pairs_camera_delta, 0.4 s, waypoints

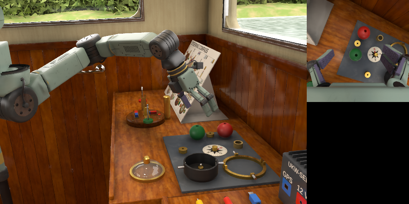R 152 25 970, 49 80 35, 45 11 -89, 120. Base. Camera 1266, -4 -95 -32

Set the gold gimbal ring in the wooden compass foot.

position x=+69 y=+66 z=-139 rotation rx=-3.0 ry=-15.0 rz=+9.7 | base forward=+0 left=+0 turn_left=+0.0
